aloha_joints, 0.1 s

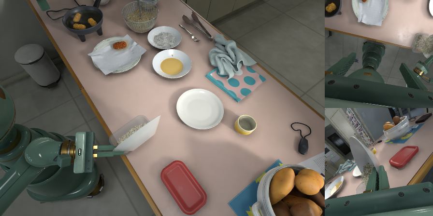R joints -28 32 0 131 -26 -61 108, 384 -417 148, 86 -47 -21, -51 -80 -30, 4. L joints 125 6 -95 80 -96 115 -144, 411 -24 423, 0 0 -100, 0 -100 0, 110. Torso joints 434. Camera 385 -633 697, 30 41 -86, 82 -58 1
[2.186, 0.104, -1.666, 1.404, -1.679, 2.000, -2.512, 1.00, -0.486, 0.567, 0.000, 2.286, -0.460, -1.060, 1.887, 0.03, 0.434]

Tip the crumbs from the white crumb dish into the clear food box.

[2.186, 0.105, -1.665, 1.406, -1.679, 2.000, -2.511, 1.00, -0.477, 0.546, -0.036, 2.274, -0.567, -1.065, 1.879, 0.00, 0.434]
